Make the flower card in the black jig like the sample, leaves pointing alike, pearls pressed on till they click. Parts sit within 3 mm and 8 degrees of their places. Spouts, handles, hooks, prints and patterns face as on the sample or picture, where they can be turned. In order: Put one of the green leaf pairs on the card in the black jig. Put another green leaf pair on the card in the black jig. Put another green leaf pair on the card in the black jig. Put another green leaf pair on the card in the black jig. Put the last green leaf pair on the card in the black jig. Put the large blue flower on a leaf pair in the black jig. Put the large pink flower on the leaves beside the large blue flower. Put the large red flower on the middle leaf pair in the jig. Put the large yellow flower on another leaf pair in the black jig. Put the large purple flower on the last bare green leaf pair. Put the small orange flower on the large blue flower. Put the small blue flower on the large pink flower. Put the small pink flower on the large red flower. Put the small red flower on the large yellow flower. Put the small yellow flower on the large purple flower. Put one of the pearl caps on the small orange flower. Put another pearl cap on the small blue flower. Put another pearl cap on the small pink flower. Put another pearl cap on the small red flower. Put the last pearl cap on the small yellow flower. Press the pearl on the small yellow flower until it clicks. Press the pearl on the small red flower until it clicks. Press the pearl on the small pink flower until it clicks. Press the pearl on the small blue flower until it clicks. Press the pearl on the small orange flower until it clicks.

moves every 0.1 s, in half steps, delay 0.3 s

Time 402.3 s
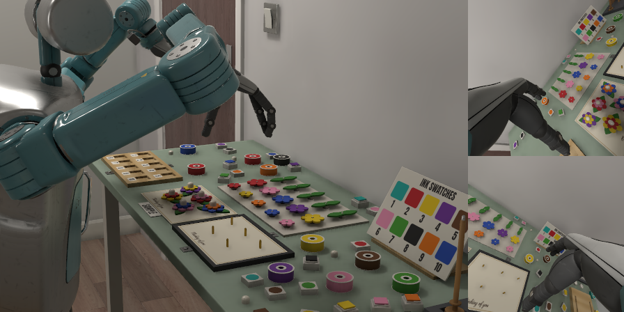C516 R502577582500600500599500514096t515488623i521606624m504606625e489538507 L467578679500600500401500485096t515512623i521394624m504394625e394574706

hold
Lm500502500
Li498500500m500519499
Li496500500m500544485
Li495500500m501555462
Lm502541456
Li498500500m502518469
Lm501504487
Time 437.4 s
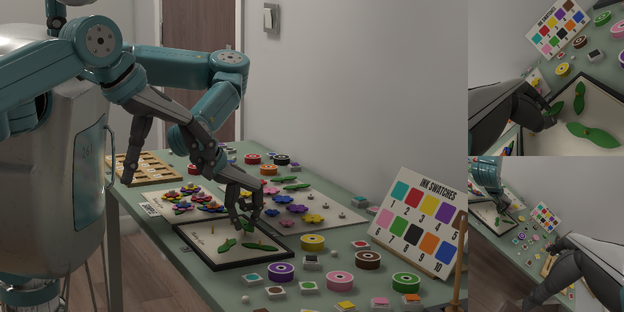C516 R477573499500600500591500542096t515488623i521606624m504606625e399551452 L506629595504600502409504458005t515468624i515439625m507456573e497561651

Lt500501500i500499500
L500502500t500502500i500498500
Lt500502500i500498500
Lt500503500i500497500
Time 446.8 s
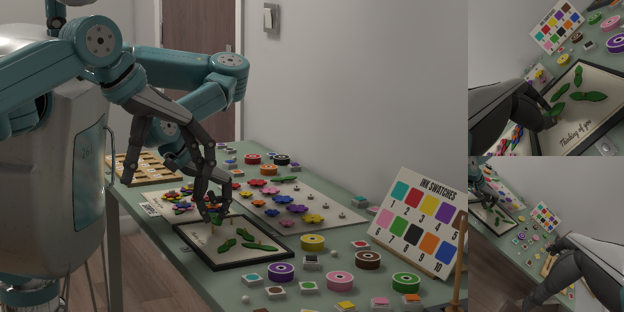C516 R477573499500600500591500542096t515488623i521606624m504606625e400551452 L490627598504600502408504461006t515469625i516441625m507456572e497563650

hold
L502506500500498500500
L502512500
L502516500
L502516500
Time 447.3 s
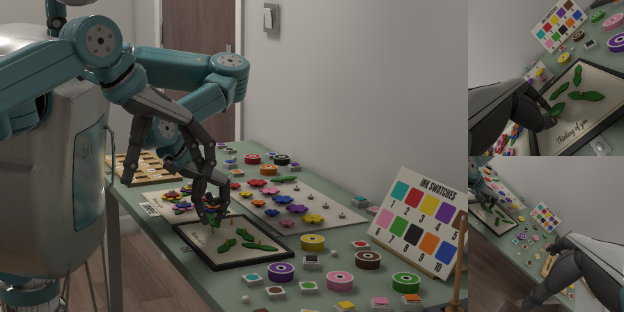C516 R477573499500600500591500542096t515488623i521606624m504606625e400551452 L490627598504600502409504459006t515469625i516441625m507456572e497563648

L500516500498500500500
L498514500i500501500
L500510502t500499500
L500506500t500501500i500499500
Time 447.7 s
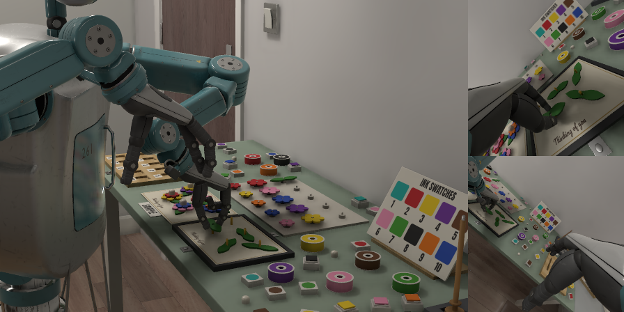C516 R477573499500600500591500542096t515488623i521606624m504606625e400551452 L490630598504600502409504458006t515469625i516441625m507456572e496564648

Lt500502500i500499500
L500500500t500502500i500498500
Lt500503500i500497500
Lt500504500i499495500
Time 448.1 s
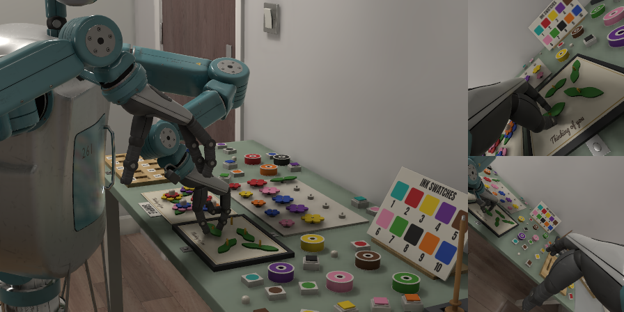C516 R477573499500600500591500542096t515488623i521606624m504606625e400551452 L490632598504600501409504458006t515469625i516440626m507456572e496566648

Lt500502500m500500501
Li500497500
Lm500500502
L500496500i500499500
